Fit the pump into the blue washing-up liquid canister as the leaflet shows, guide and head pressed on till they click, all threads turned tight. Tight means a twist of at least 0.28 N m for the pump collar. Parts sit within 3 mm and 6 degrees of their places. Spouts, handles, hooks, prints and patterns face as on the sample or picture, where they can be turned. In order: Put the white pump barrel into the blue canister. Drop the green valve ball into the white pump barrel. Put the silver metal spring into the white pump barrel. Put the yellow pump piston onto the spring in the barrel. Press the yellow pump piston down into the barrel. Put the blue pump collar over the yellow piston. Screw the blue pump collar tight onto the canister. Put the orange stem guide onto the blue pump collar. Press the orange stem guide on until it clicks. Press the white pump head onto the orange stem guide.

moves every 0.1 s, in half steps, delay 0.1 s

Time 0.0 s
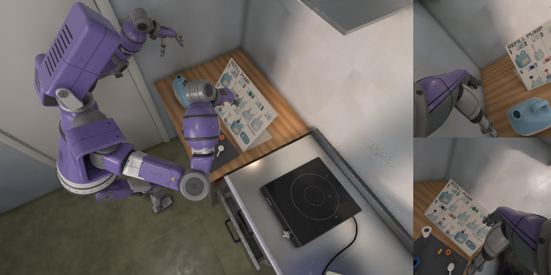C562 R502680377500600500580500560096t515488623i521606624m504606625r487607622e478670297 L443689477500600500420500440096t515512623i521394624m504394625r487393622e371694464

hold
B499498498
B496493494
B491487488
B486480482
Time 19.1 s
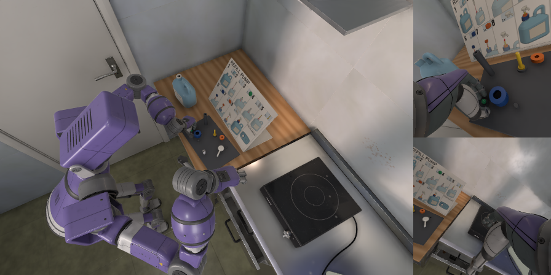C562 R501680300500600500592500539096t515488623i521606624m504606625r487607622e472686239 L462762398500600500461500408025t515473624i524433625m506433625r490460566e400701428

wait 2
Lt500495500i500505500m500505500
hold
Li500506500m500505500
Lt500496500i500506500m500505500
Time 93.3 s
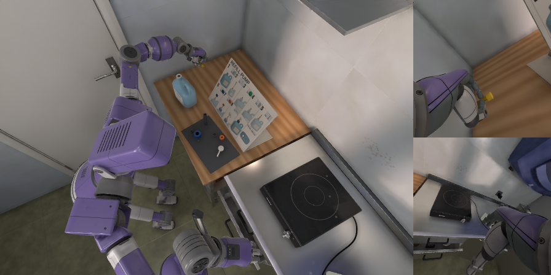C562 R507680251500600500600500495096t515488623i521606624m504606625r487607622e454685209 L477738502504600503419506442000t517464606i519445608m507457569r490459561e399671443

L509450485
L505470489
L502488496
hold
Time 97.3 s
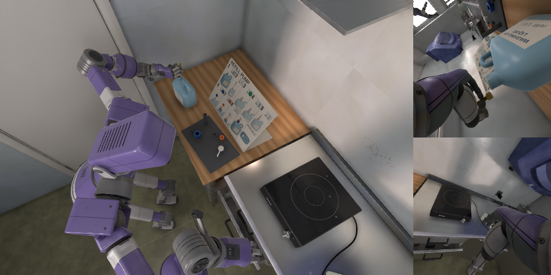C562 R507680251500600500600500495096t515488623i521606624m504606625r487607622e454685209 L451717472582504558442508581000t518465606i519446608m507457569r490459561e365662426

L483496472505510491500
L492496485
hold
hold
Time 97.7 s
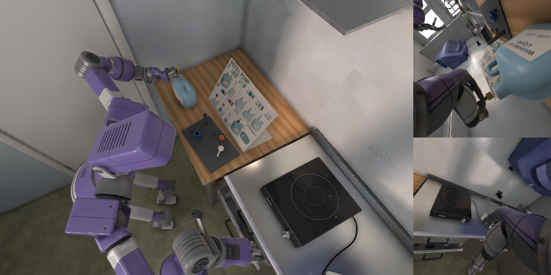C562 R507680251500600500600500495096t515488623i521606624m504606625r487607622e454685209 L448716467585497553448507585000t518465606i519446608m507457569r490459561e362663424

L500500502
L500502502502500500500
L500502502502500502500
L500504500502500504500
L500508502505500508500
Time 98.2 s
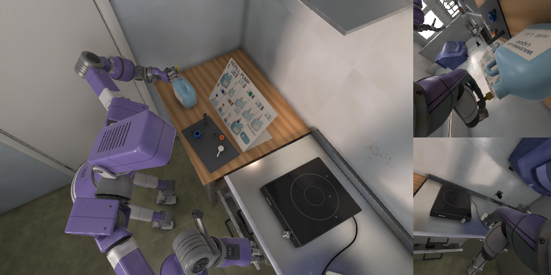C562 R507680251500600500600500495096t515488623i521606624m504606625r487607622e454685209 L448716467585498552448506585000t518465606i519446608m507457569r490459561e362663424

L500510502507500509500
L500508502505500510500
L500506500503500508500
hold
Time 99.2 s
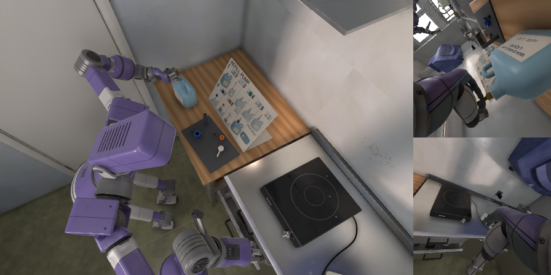C562 R507680251500600500600500495096t515488623i521606624m504606625r487607622e454685209 L448718467585501552448499585000t518465606i519446608m507457569r490459561e363661425

L500514500
L500516500
L500514500
L500512500
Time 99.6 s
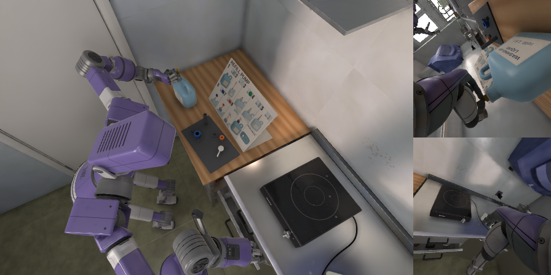C562 R507680251500600500600500495096t515488623i521606624m504606625r487607622e454685209 L448721467585501552448499585000t516465606i519446608m507457569r490459561e363663426

L500510502
L500508502
hold
hold
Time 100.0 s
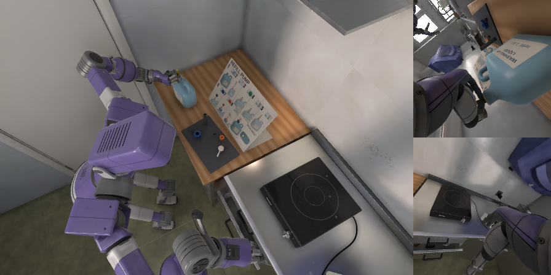C562 R507680251500600500600500495096t515488623i521606624m504606625r487607622e454685209 L448723467585501552448499585000t516464606i519445608m507457569r490459561e363664426

hold
Lt501499500i500501499
L500500504t500500501i500501500
L500498504t500501500i500499500
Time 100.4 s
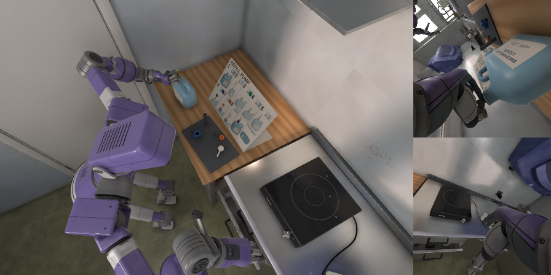C562 R507680251500600500600500495096t515488623i521606624m504606625r487607622e454686209 L448723467585501552448499585000t516464606i519445608m507456569r490459561e363664426

L502496504t500502500i500498500
L502490504t500503501i500497500
L503488506t500504500i499497500
L503486506t501504500i499493500m500500502r500501502
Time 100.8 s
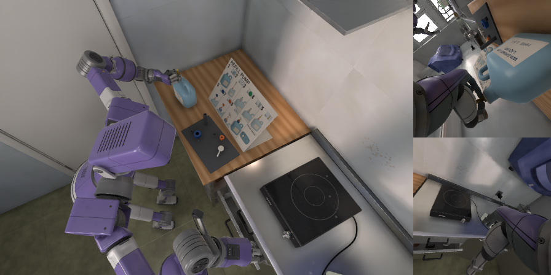C562 R507680251500600500600500495096t515488623i521606624m504606625r487607622e454686209 L448722468585502552448499585002t516466606i519442608m507456569r490459561e363663426

L502486504t501502500i499495500r500501503
L502490502m500501503r500501504
L502494502t501500501m500500502
Lt501500500m500500502r500500502
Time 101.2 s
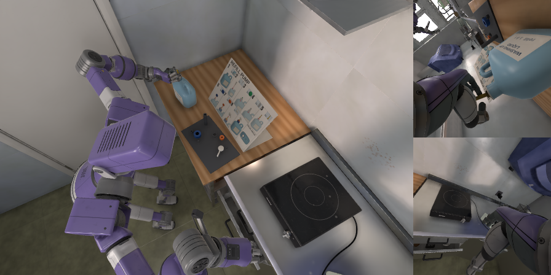C562 R507680251500600500600500495096t515488623i521606624m504606625r487607622e454685209 L449719468585501552448499585007t516469606i518437608m507457571r490460564e364662426

Lm500499502
hold
hold
hold
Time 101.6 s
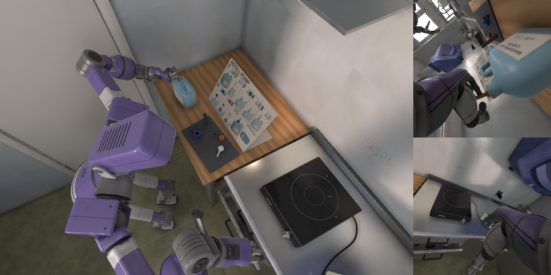C562 R507680251500600500600500495096t515488623i521606624m504606625r487607622e454685209 L449719468585501552448499585008t517469606i518437608m507456574r490460566e364662426

hold
L500500496t500496500i501505500
L499500494t500495500
L499500494i501506499
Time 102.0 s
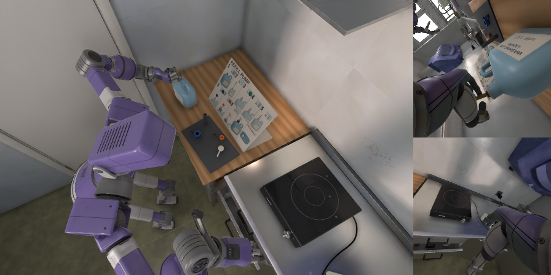C562 R507680251500600500600500495096t515488623i521606624m504606625r487607622e454685209 L449719468585501552448499585004t517467606i518439608m507456574r490460566e364662425

L500500496i500506499
Li500505500
Lt500503500i500501500
Lt501499498i501502498m500500499r500500499
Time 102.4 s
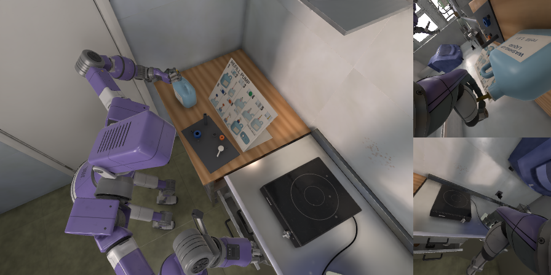C562 R507680251500600500600500495096t515488623i521606624m504606625r487607622e454685209 L449719467585501552448499585000t517465606i519444608m507456574r490460566e363662425

L500500502t501495497i501505496m500500497r500500497
L500500504t501492496i501508495
L499502506i501507496m500500497r500500497
L498506504t501493497i502508496m500500497r500500497
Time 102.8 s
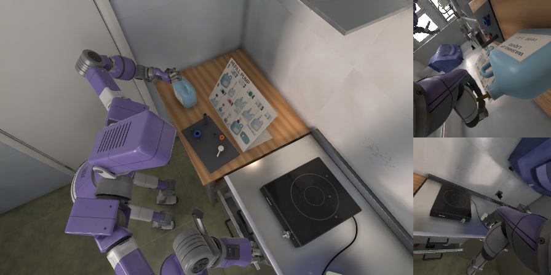C562 R507680251500600500600500495096t515488623i521606624m504606625r487607622e454685209 L449719468585501552448499585000t518463605i519446607m507456571r490460563e363662425

L498510502m500500497
L498512502m500500497r500500497
L498514502t501493498i500508496m500500497
L498514502m500500497r500499497
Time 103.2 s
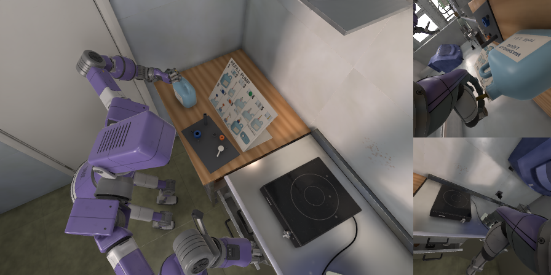C562 R507680251500600500600500495096t515488623i521606624m504606625r487607622e454685209 L449720468585501552448499585000t517462604i521447607m507456567r490460560e364663426

L498512500i500508495m500500497
Lt502493497i500509495r500499498
hold
Lt502492497m500499499r500499499
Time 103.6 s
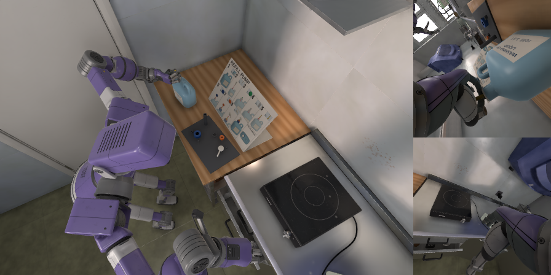C562 R507680251500600500600500495096t515488623i521606624m504606625r487607622e454686209 L449722468585501552448499585000t517460605i522450607m507456563r490458557e364664427

Lt502491496i499507495
Lr500499499
hold
Lt502497498i500504497m500500502r500500502
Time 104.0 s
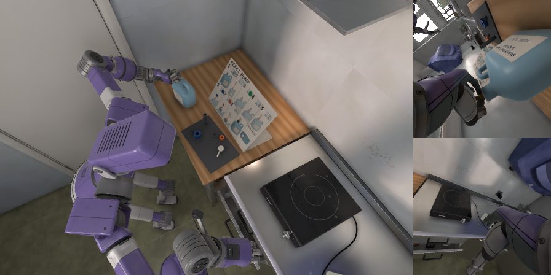C562 R507680251500600500600500495096t515488623i521606624m504606625r487607622e454686209 L449722468585501552448499585000t516460605i521450607m507455562r490457556e364664427

L500498500t501507502i499492500m500501504r500501505
L500496500t500515502i496481501m499502510r500504507
Lt500516501i496480500m499501506r500502507
L498496498t500511500m500500506r500501506
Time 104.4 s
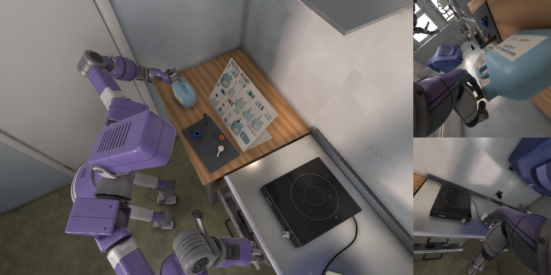C562 R507680251500600500600500495096t515488623i521606624m504606625r487607622e454685209 L449722468585502552448499585008t517469607i518437608m506457569r490460562e364664426

L496496496i499495500m500501504
L491496495i500499500m500500504
L487496491
L481496488e495486490
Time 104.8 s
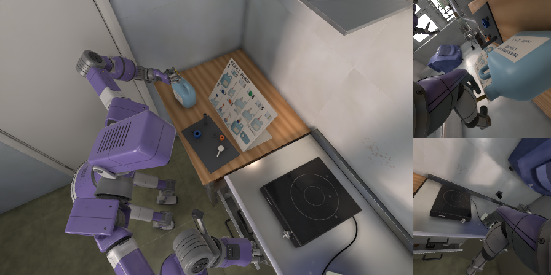C562 R507680251500600500600500495096t515488623i521606624m504606625r487607622e454685209 L447721468585501552448499585019t517477607i517429608m506457574r490460566e363663426

L478494486e501480492
L479486488e507470491
L479478488e511462491
L483470490e517456490
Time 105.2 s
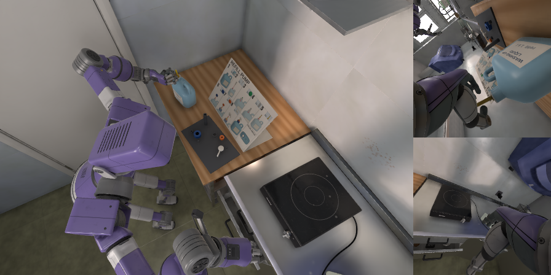C562 R507680251500600500600500495096t515488623i521606624m504606625r487607622e454686209 L443719465585502553447499585019t517477607i517429607m506456575r490460566e363659424

L485466489e519454490
L489472493e519464494
L494480497e516474496
Le510490501
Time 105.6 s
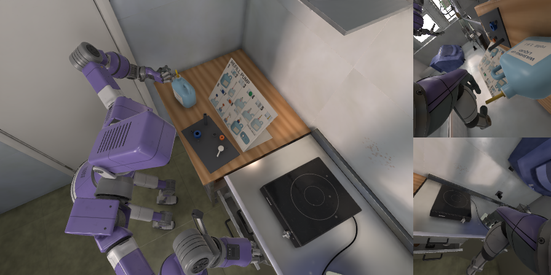C562 R507680251500600500600500495096t515488623i521606624m504606625r487607622e454685209 L440713463585502552448499585019t517477607i517429607m506456575r490460566e367650422

hold
L500500500
hold
L500498500
L500488500e512486499
L500476500e526470497
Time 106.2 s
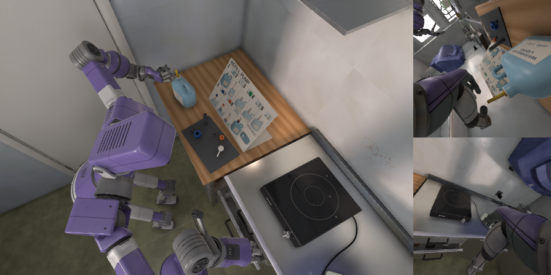C562 R507680251500600500600500495096t515488623i521606624m504606625r487607622e454686209 L440712463585501552448499585019t517477607i517429607m506456575r490460566e368648422

L508458501e542456496
L517448504e550448493
L519454504e546458493
L517468504e534472495
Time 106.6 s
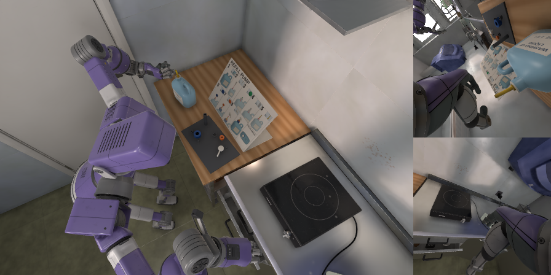C562 R507680251500600500600500495096t515488623i521606624m504606625r487607622e454686209 L442704463585502552448499585019t517477607i517429607m506456575r490460566e375640421

L510484503e516488498
Le504496500
hold
hold
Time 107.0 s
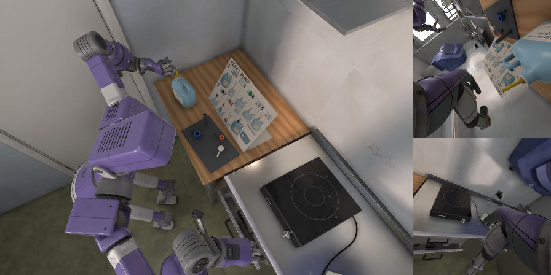C562 R507680251500600500600500495096t515488623i521606624m504606625r487607622e454685209 L444700464585502552448499585019t517477607i517429607m506456575r490460566e380636420

hold
L504500500 B500500501
L508500499500502500500 B499499503
L512500497 B499499505
L516500496500502500500 B499499507
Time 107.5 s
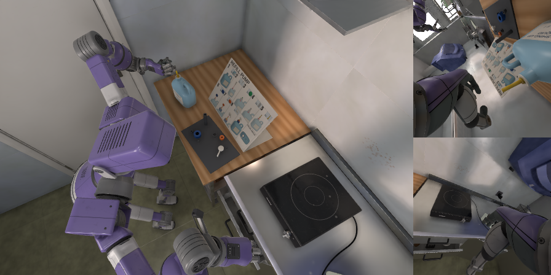C562 R507680252500600500600500495096t515488623i521606624m504606625r487607622e454686210 L444700464585501552448499585019t517477607i517429607m506456575r490460566e380636420

L522500496500504500500 B498498509
L528500497 B498498510
L528500495500506500500 B498498512
L533500493500506500500 B498497513
